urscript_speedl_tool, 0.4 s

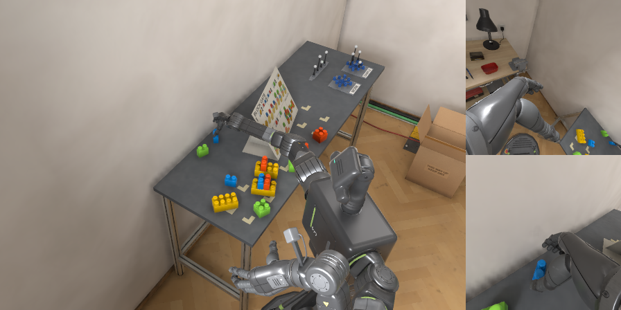R -86 1452 1595, -50 86 11, 1 -12 99, 79, tips 15 0 124, 21 94 125, 4 94 126, -13 95 121, -27 92 108. L 53 902 521, -24 58 78, 83 -30 48, 96, tips 15 12 123, 21 -106 124, 4 -106 125, -13 -107 122, -28 -104 102. Base. Camera 1540, 0 72 69, 100 0 0

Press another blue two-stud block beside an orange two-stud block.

speedl(in_tool([-0.046, -0.008, 0.081, 0.00, 0.02, 0.00]), a=5) # right
rq_move(101) # right
set_thumb([0.000, 0.031, 0.000]) # right
set_index([0.000, -0.033, 0.000]) # right
set_middle([0.000, -0.032, 0.000]) # right
set_ring([0.000, -0.036, 0.000]) # right
set_little([0.000, -0.042, 0.008]) # right
speedl(in_tool([0.000, 0.000, 0.000, 0.00, 0.00, 0.00]), a=5) # left
rq_move(0) # left
set_thumb([0.000, 0.000, 0.000]) # left
set_index([0.000, 0.000, 0.000]) # left
set_middle([0.000, 0.000, 0.000]) # left
set_ring([0.000, 0.000, 0.000]) # left
set_little([0.000, 0.000, 0.000]) # left
set_base([0.000, 0.000, 0.000])
